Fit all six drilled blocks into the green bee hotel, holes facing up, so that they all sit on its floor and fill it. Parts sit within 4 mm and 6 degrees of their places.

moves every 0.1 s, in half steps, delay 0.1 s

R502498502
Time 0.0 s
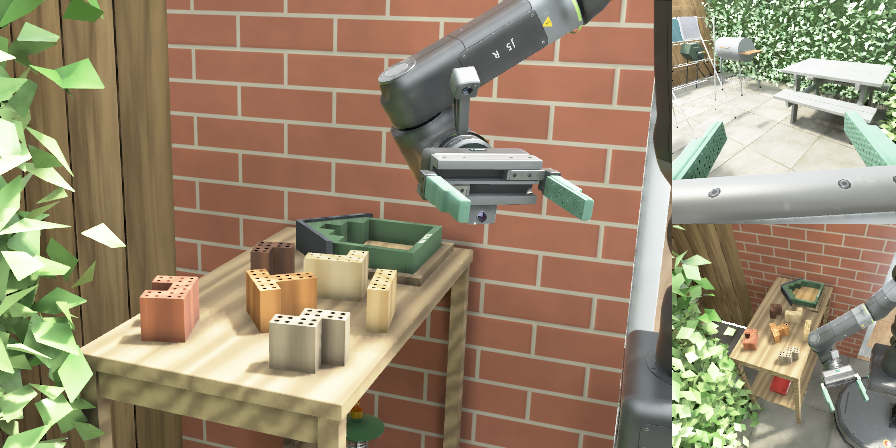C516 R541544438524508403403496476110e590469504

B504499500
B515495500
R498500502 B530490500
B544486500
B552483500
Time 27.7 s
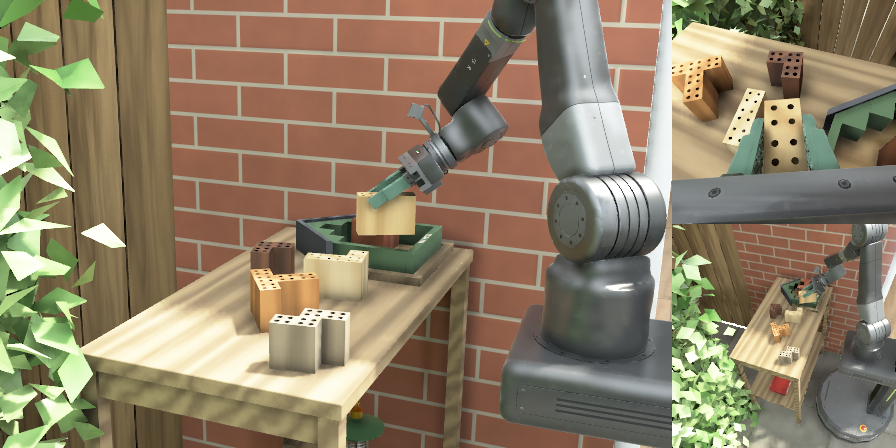C516 R517589624418557497496500600032e576474579

R504500554502538500500
R506502552500538500500
R507504545500536500500
R505506536500526500500
R504506524500518500500
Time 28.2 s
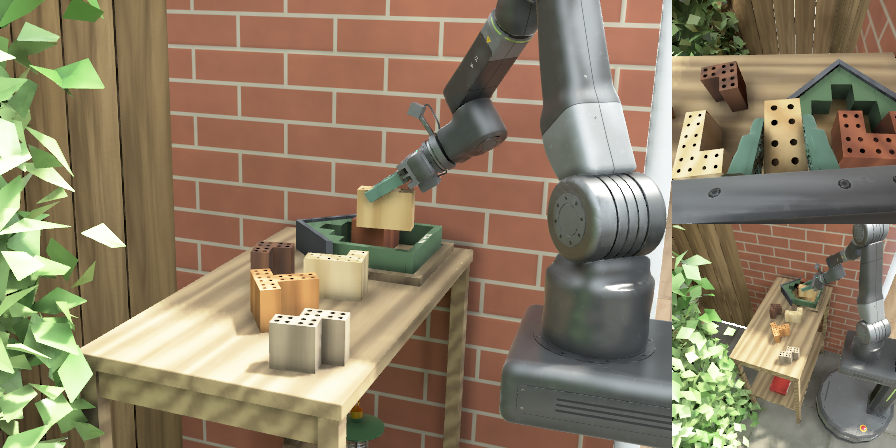C516 R518590638422557525531501595032e577474579

hold
R500500500502504500500
hold
hold
hold
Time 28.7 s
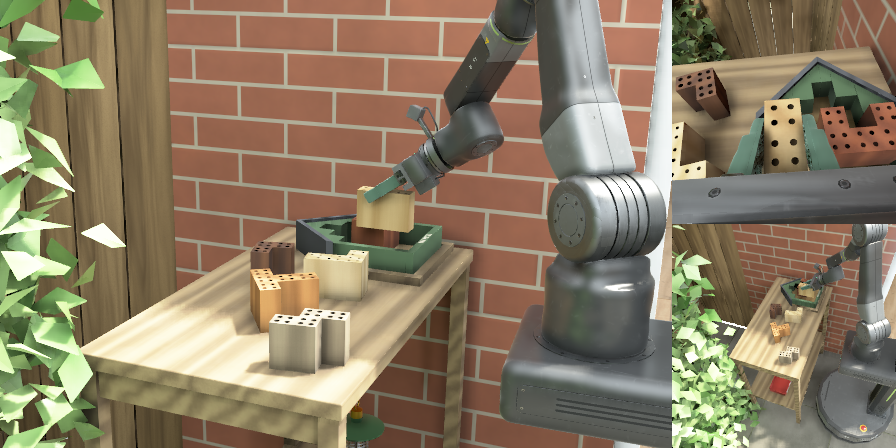C516 R518591642425557532539500592032e577474580

hold
R500496498
R498496498
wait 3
R502506498
R502514498
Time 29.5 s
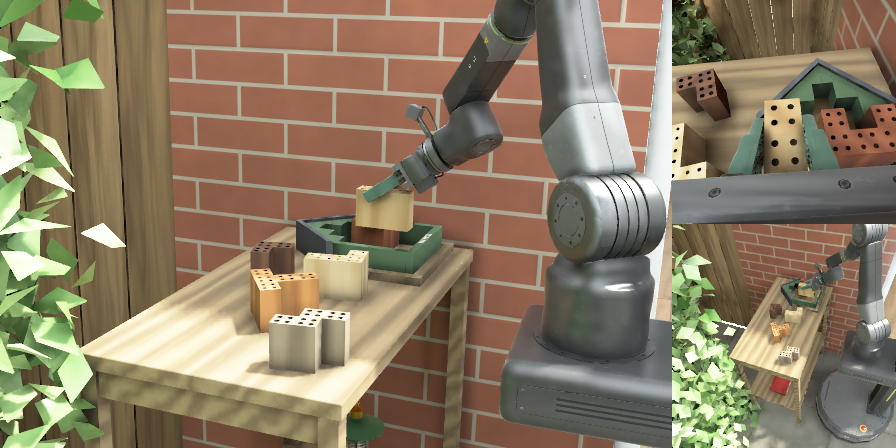C516 R518591642424557532539500592032e576474580

R500522498
R499528496
R499530496
R502530498
R502534498
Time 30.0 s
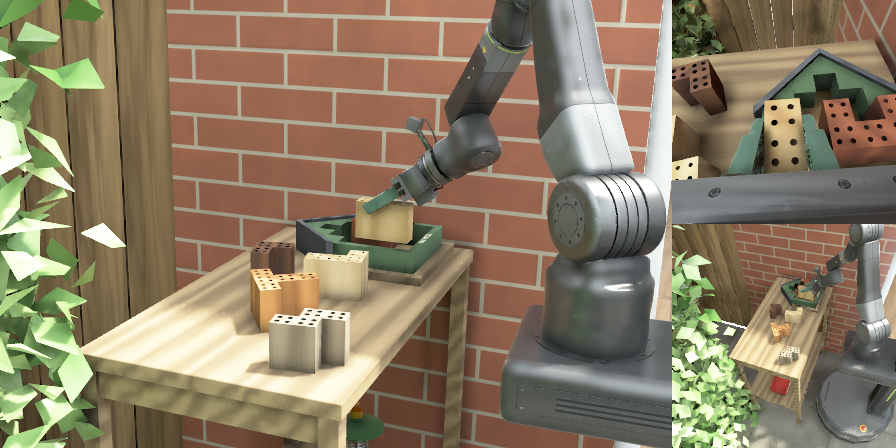C516 R518597642424557532539500592032e575477586

R501538496
R501538494
R503536493
R501530494
R501522496
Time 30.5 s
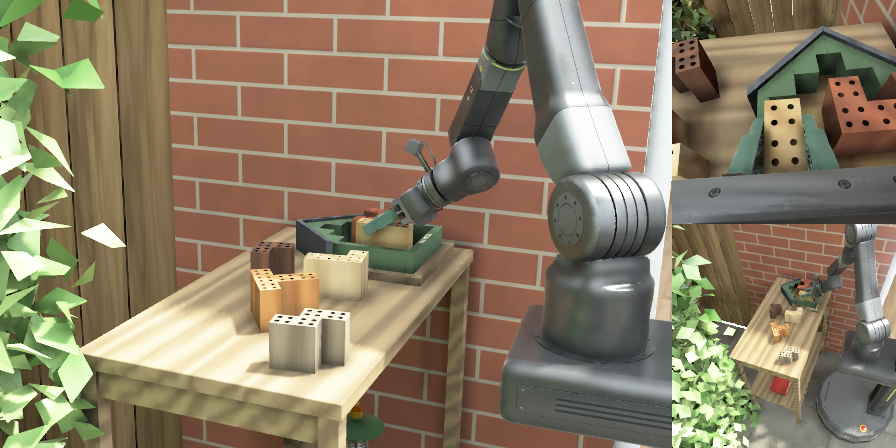C516 R518607641425557532539500592032e574483595

R502512498
hold
hold
R500500498500500500510
R500500498500500500508
hold
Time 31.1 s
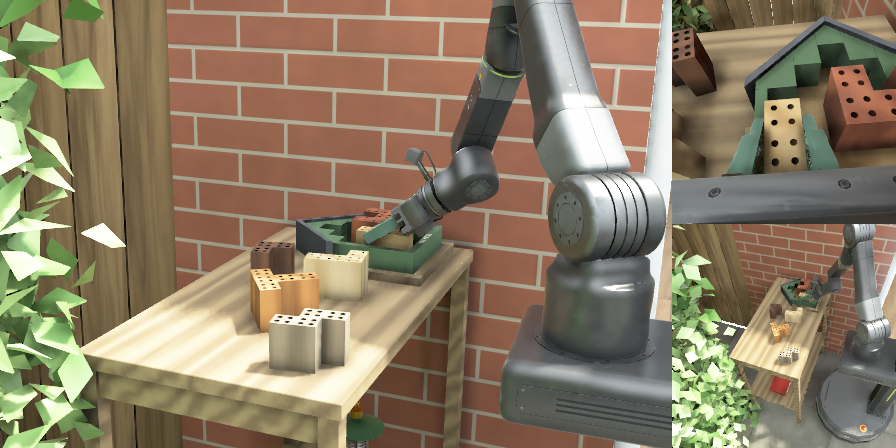C516 R518610641424557532539500592032e573486598

hold
hold
hold
R501488496500500498500
R499468494498502498500
